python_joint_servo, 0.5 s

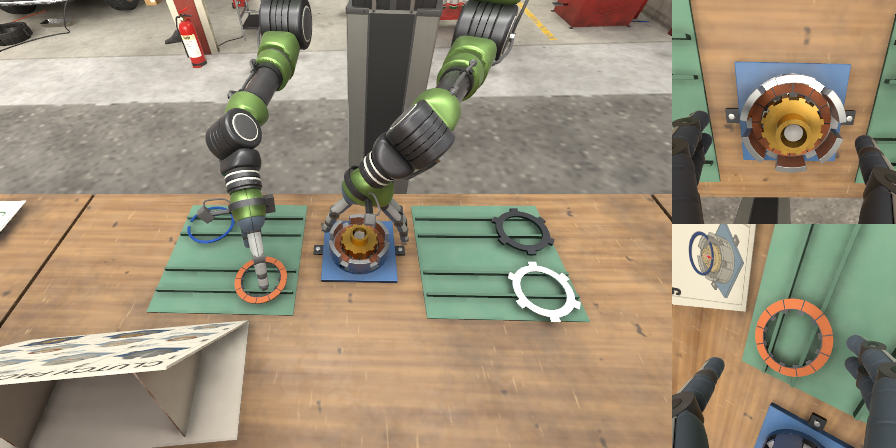R joints 0 2 84 37 -38 124, 600 -175 72, 32 3 -95, -79 -54 -29, 120, tips 0 -69 146, 12 68 147, -12 68 147. L joints -17 6 87 37 -76 109, 501 23 85, 3 0 -100, 10 -99 1, 126, tips 0 79 143, 12 -78 144, -12 -78 144. Torso joints 818. Base. Camera 885 67 588, -60 -16 -78, -21 98 -4
right.servo_j([-0.002, 0.034, 1.474, 0.652, -0.658, 2.165])
right.gripper.move(0.120)
right.move_thumb(0.000, -0.069, 0.146)
right.move_index(0.012, 0.068, 0.147)
right.move_middle(-0.012, 0.068, 0.147)
left.servo_j([-0.304, 0.113, 1.514, 0.646, -1.333, 1.904])
left.gripper.move(0.126)
left.move_thumb(0.000, 0.079, 0.143)
left.move_index(0.012, -0.078, 0.144)
left.move_middle(-0.012, -0.078, 0.144)
torso.move(0.818)
base.move(0.000, 0.000, 0.000)

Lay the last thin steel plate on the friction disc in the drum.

right.servo_j([-0.002, 0.035, 1.472, 0.652, -0.658, 2.164])
right.move_index(0.012, 0.067, 0.147)
right.move_middle(-0.012, 0.068, 0.146)
left.servo_j([-0.008, -0.038, 1.676, 0.662, -1.265, 1.818])
left.move_thumb(0.000, 0.080, 0.143)
left.move_index(0.012, -0.078, 0.145)
left.move_middle(-0.012, -0.079, 0.144)
